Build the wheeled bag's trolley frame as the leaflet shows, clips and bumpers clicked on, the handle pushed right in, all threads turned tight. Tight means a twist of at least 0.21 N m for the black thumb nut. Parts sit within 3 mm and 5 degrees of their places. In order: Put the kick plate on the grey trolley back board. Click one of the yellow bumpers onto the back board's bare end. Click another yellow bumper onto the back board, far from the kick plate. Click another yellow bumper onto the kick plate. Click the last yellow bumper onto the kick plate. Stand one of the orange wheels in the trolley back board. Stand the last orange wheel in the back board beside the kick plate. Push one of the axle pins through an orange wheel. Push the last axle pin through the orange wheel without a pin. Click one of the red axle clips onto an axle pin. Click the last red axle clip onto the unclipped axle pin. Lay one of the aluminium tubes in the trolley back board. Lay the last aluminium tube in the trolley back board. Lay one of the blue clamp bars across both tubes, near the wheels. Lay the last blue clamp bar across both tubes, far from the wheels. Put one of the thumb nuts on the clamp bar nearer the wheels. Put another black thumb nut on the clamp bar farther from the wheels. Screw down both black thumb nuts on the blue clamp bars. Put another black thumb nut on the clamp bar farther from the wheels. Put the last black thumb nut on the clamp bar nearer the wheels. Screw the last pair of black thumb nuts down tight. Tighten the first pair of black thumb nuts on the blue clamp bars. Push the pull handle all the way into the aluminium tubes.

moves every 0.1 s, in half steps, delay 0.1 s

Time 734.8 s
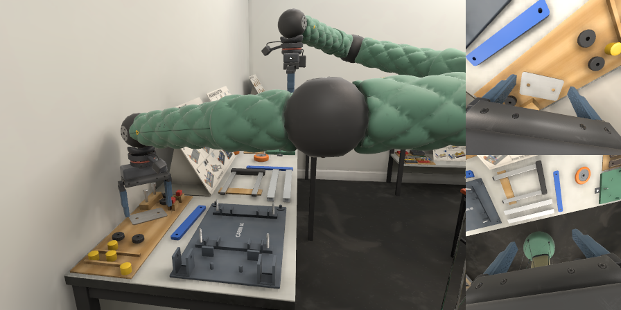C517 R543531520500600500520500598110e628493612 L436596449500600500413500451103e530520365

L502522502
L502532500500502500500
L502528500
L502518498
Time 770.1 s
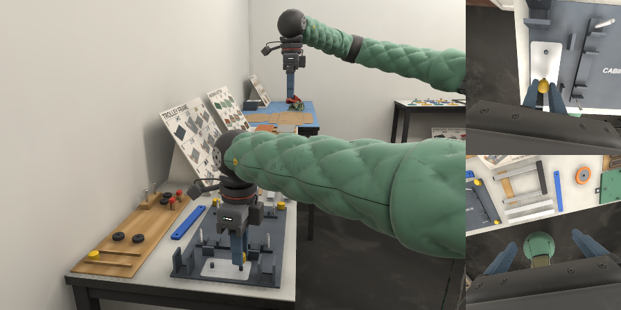C517 R543531520500600500520500598110e627493612 L496596390500600500536500593021e565522285

hold
hold
L502498500
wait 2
L504496502
hold
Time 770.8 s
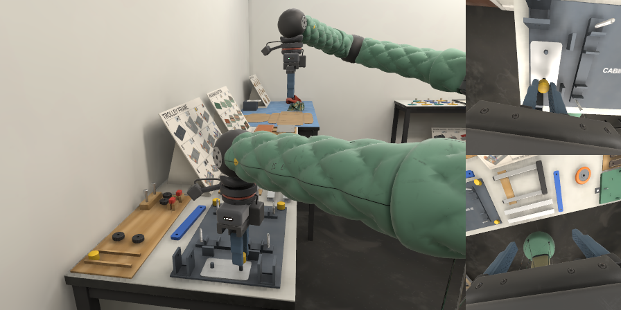C517 R543530520500600500520500598110e627493612 L496596390500600500536500593021e565522285

L502498502
hold
hold
L502496500
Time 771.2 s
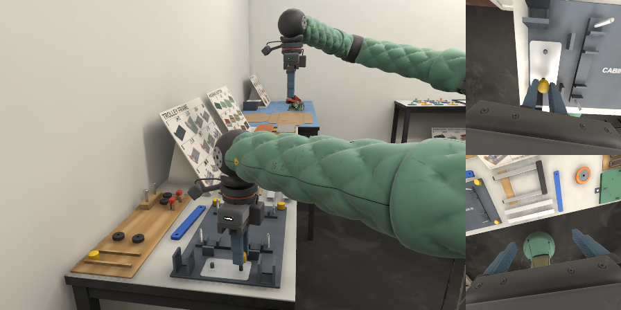C517 R543530520500600500520500598110e628493612 L496596390500600500536500593021e565522285

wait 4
L502500500
L502504502
L502508502
L502512500
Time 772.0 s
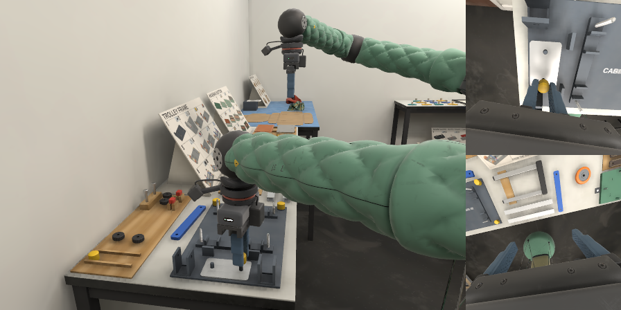C517 R543530520500600500520500598110e627493612 L496597391500600500536500593021e564522285

L502514500
L502514500
hold
hold
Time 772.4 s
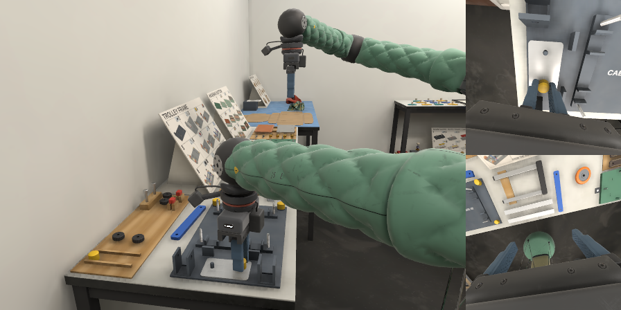C517 R543530520500600500520500598110e627493612 L496600390500600500536500593021e564524285

hold
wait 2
L502502500
L502508500
L502512500
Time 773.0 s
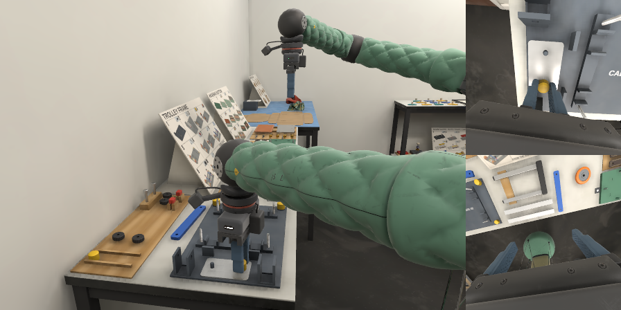C517 R543530520500600500520500598110e628493612 L496601390500600500536500593021e564524285

L502514500
L502516500
L502516500
L502516500
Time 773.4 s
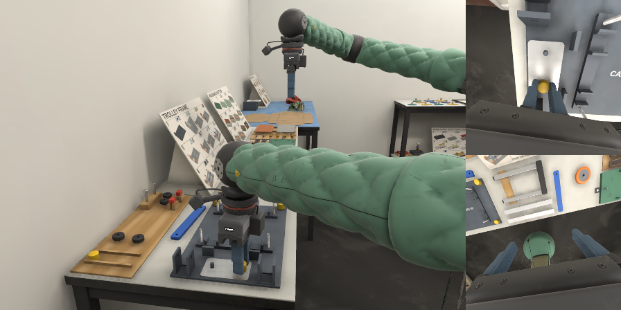C517 R543530520500600500520500598110e627493612 L496601390500600500536500593021e564525286

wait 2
L502506500
L502496500
L502494500
L502492500
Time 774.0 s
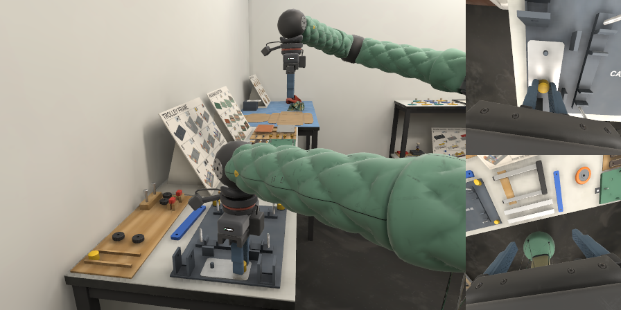C517 R543531520500600500520500598110e627494612 L496601390500600500536500593021e564525286

L504490500
hold
hold
L502494502
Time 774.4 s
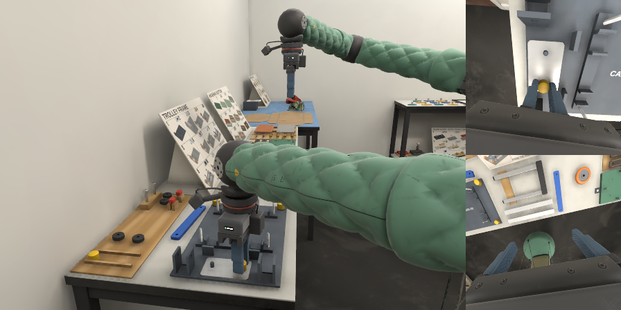C517 R543530520500600500520500598110e628493612 L496601390500600499536501593021e564525285

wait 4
L502496500
R502500504500500500468 L502500500502500500510
R497516518500502498500
R490536536498506494500
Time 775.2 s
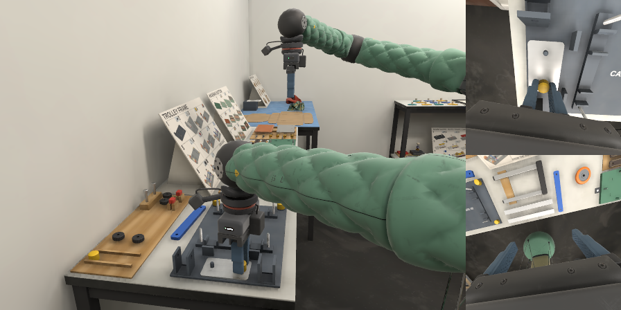C517 R543530520500600500520500598106e628493612 L496601390500600500536500593021e564525285

R485562561495516484500e502532508
R481578577493526472500e500538508
R480586585489532466500e496546506
R478588587484536463500e490552502 L502494500
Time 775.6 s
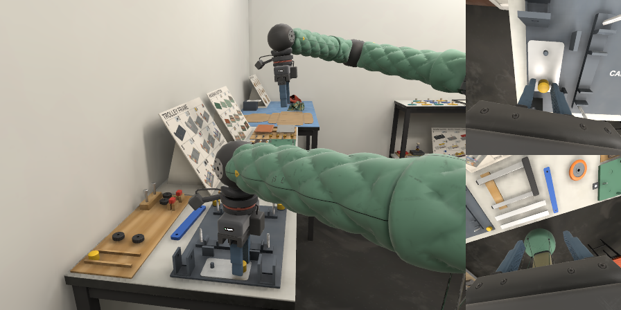C517 R539542531511599497530500595078e630499614 L496601390500600500536500593031e564525285

R478586585480538463500e488552501 L500470500
R478584581480538465500e486552499 L492448502500500504500
R477586579477538467500e484554497 L458436510503498512500
R475584579475536467500 L419444518507494518500e473482529
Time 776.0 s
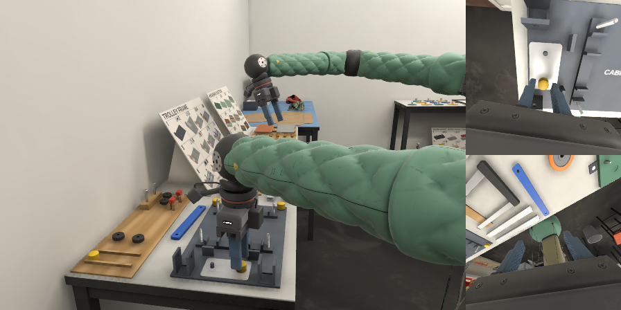C517 R534561548534591478554500584078e630509616 L495596391499600500536500593031e565523285

R473584579473536469500 L387466523509492522500
R471582579473536471500 L373484526509492524500
R471580575475534477500 L369496526509492526500
R473574569477528483500 L365496524507492528500e453516566
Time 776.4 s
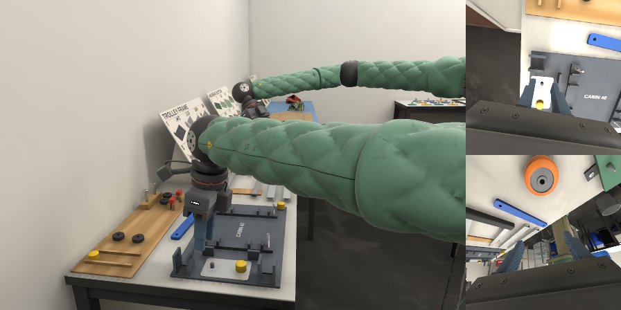C517 R528579565544575451574500567078e628520615 L474588395485599505531500595031e559521291

R484560547486518491500 L365496524507492528500e453512568
R495542522494508496500 L367494524507492528500
R500526506e473524485 L367498522507492528500
R498504500 L363490524507492530500
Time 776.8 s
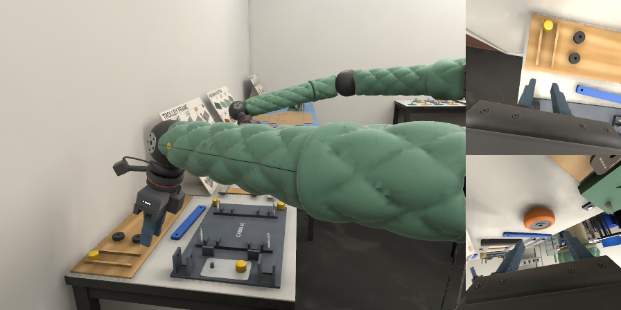C517 R524593576542564436583500555078e626530614 L446589400467594508526500597031e551523303

L375498522507492526500
L389506521505492522500e456524590
L423514513503496516500
L460524508500498510500
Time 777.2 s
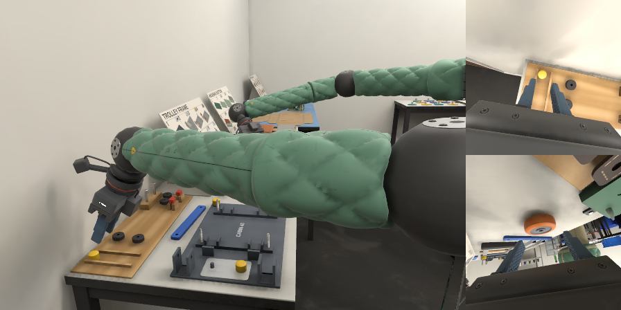C517 R524594576542564436583500555078e625529613 L420588405452587510520500598031e543526317

L488520499
R504494496500500500500 L498510498
hold
hold
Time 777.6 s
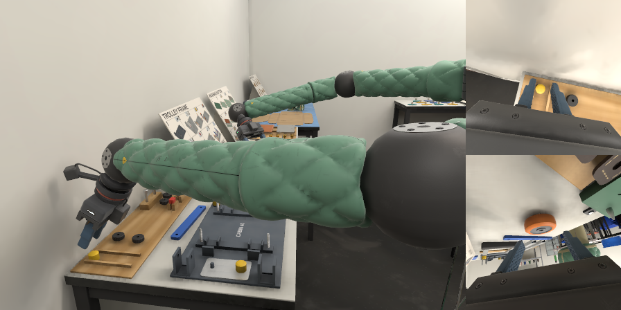C517 R524594576542564436583500556078e626530613 L414592406448585510519500598031e542528321

hold
hold
hold
R502492494 L502498496
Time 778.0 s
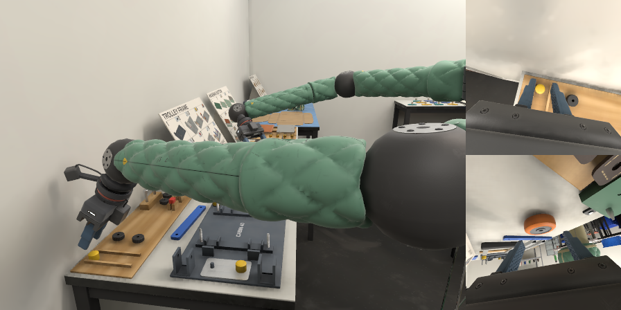C517 R524594576542564436583500555078e626530613 L414593406448585510520500598031e542528321

hold
hold
hold
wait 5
L504508496
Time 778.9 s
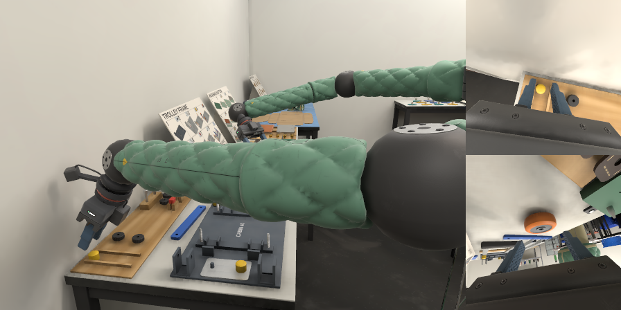C517 R524593576542564436583500556078e626530613 L414593406448585510520500598031e542528321

L504520494
L502528496
R502496498 L502526498
L502518500
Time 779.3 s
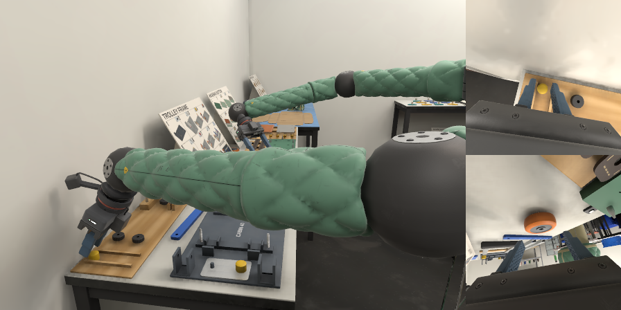C517 R524593576542564436583500556078e626530613 L414598405448585510520500598031e542531321

L502508498502500502469
L502500498
L504498496500500500500
L502498498
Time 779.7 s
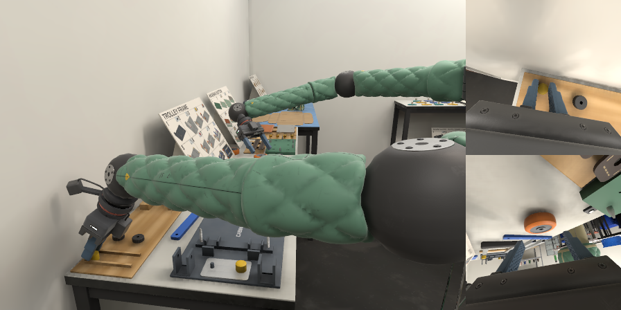C517 R524593576542564436583500556078e626530613 L414599405448584511519500598021e542532321

L502494498
L502474498
L506448496500494500500
L522424493500476500500
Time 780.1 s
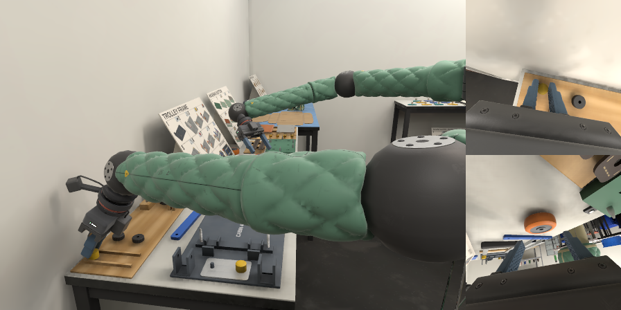C517 R524593576542564436583500556078e626530613 L414596405448585510519500598021e542531321

L543416486500456500500e496458504
Re477508487 L577436481500440500500e500462490
L605466475500432500500e507474484
L625494470500430498500
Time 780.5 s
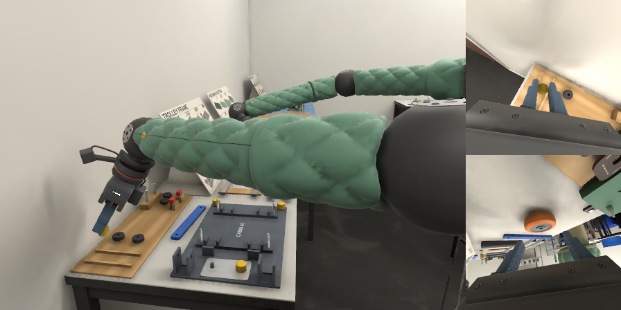C517 R524593576542564436583500556078e626529613 L425583403447584493487500599021e543522317

L627494470500430498500
L631498470500432498500
L631500472498432498500e502506494
L635500472498432498500e502508496
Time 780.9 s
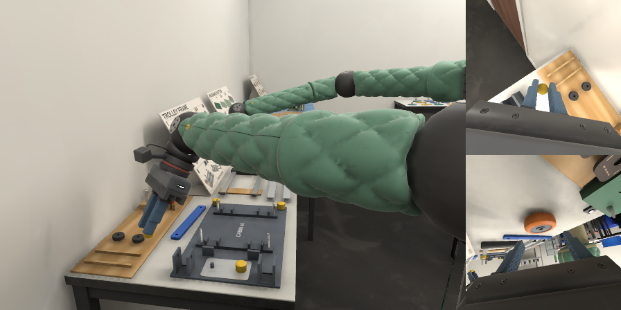C517 R524593576542564436583500556078e626530613 L454582396458584467438499578021e548521309

L633502474500432498500e500514500
L615522477500436498500e498528504
L591540482500442498500e494534510
L558550487500462498500
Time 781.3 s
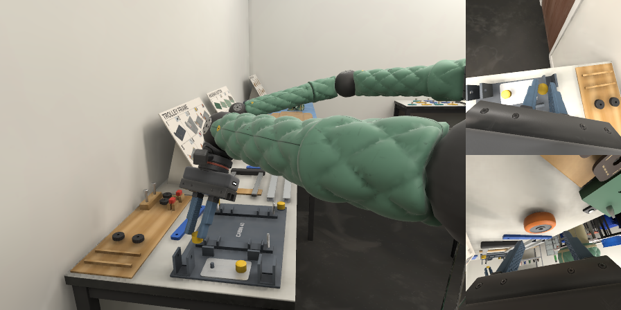C517 R524593576542564436583500555078e625529613 L476585393474585454412499548021e549522306

L528548493500482498500
L508528498500494498500
hold
L502500498
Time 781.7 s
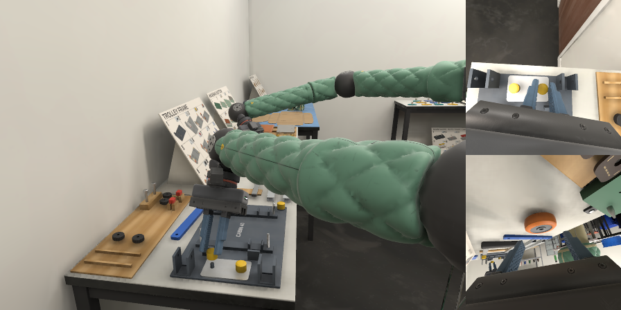C517 R524593576542564436583500556078e625530613 L481593392481585450407500536021e549527307

hold
hold
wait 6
L502500498
L500504498
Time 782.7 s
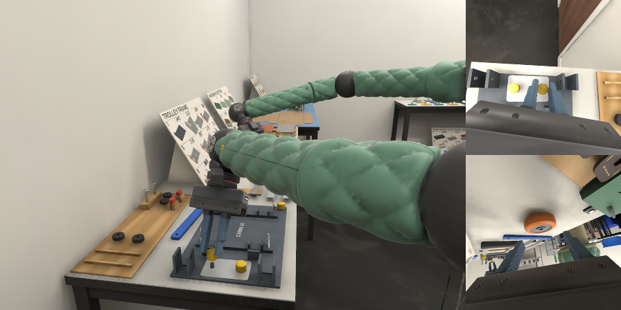C517 R524593576542564436583500556078e625530613 L481593392481585450407500536021e549528307

L500510498
L502514498
L502516498
L502514498
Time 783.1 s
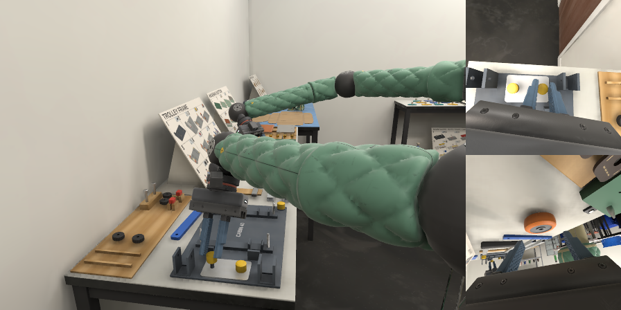C517 R524593576542564436583500556078e625530613 L481595392481585450407500536021e549529307

L502508500
hold
hold
L502496498
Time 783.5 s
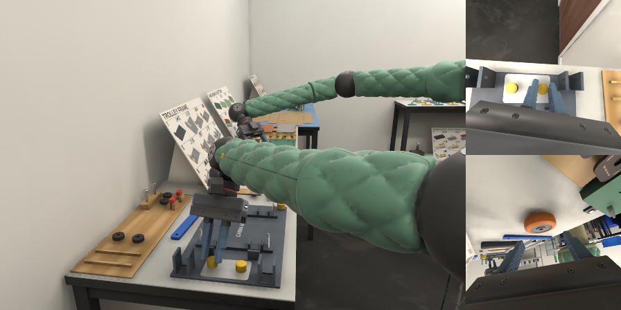C517 R524593576542564436583500556078e625530613 L481597392481585450407500536021e549530307

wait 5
L502502500
L502508500
L502512498
L502512498
L502514498
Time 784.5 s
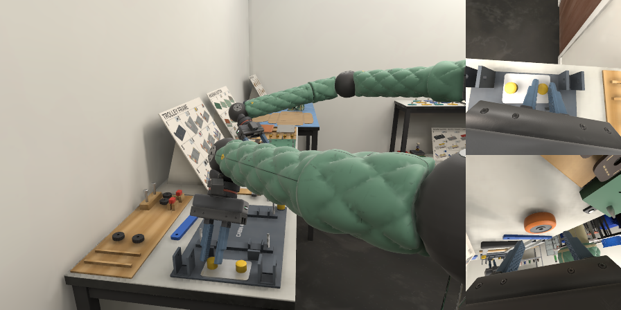C517 R524593576542564436583500556078e625530613 L481598392481585450407500536021e549530307

L500516498
hold
hold
L502504498
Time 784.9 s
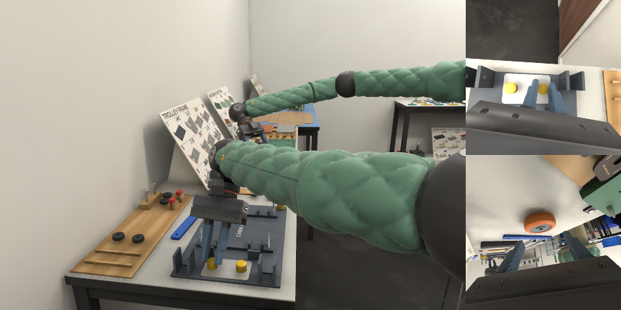C517 R524593576542564436583500556078e625530613 L481598392481584450407500536021e548530308

L502496498
L502492498
L502490498
hold
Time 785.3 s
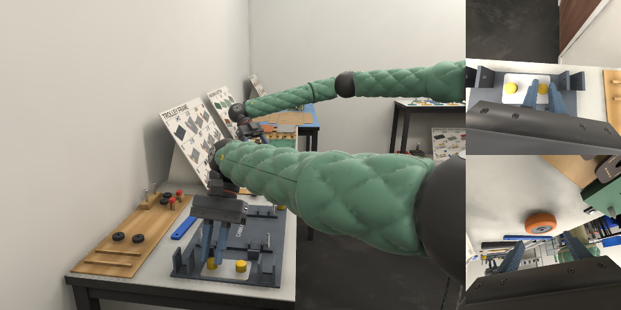C517 R524594576543564436583500556078e625530613 L481598392481585450407500536021e549530307

hold
hold
hold
hold
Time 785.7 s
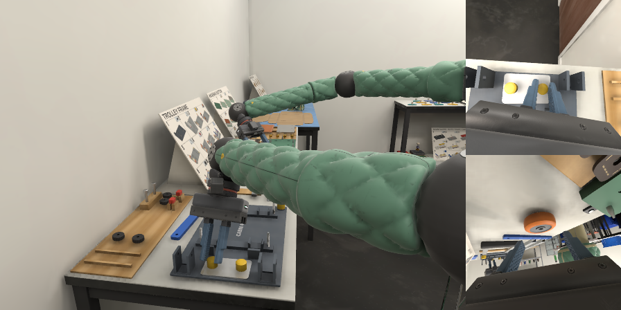C517 R524593576542564436583500555078e626530613 L481598392481585450407500536021e549530307

R504510498 L500498498
R506524498 L502500498500500500510
R506534498
R502532498 L502498500
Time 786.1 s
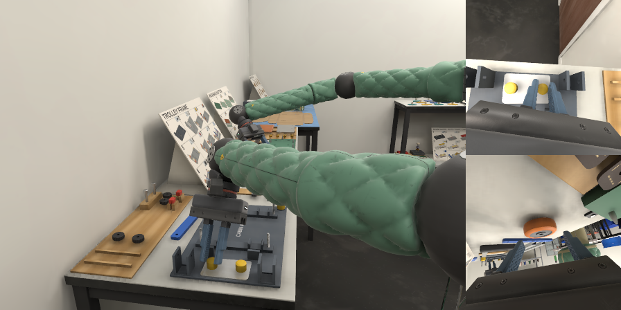C517 R524597576542564436583500556078e626531613 L481598392481585450407500536021e549530307

R502522498
R502510498500500500460
R502500496500500500460
R502498496500500500460
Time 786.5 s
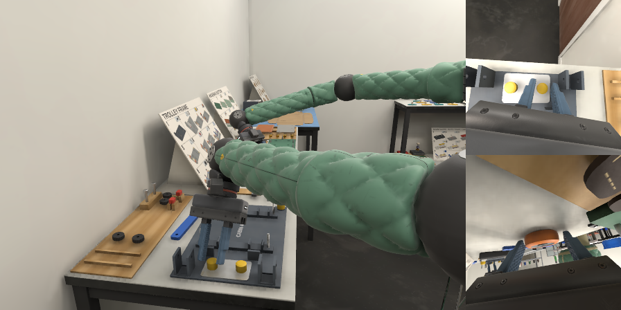C517 R524601576542564436583500555066e625533613 L481598392481585450407500536031e549530307

R502496498502500500490
R502496500502500500490 L502494498
R502496498500500500490 L502476498
L498456492502500500500
